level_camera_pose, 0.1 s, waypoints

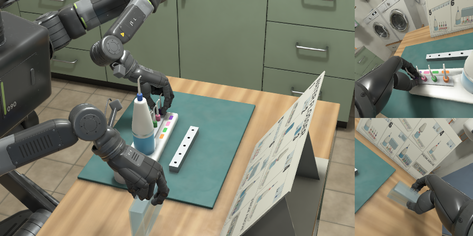R -99 847 861, 0 100 0, 96 0 -28, 28, tips 16 24 124, 24 67 126, 7 67 125, -10 43 56, -22 42 51. L -83 897 1254, 14 98 -16, -97 10 -21, 4, tips 14 -38 125, 24 -55 125, 6 -59 126, -10 -42 56, -22 -42 51. Base. Camera 954, -2 60 80, 100 4 0
R475712465500600500596500472028t500500500i500500500m500500500r500500500l500500500 L479724563514598484403510479004t500500500i500500500m500500500r500500500l500500500 B500500500

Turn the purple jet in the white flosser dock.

R475712465500600500596500472014t501515496i499494498m499493497r500499500 L479724564515598485405510472000t501488496i499505498m500508497l501501501 B500501500
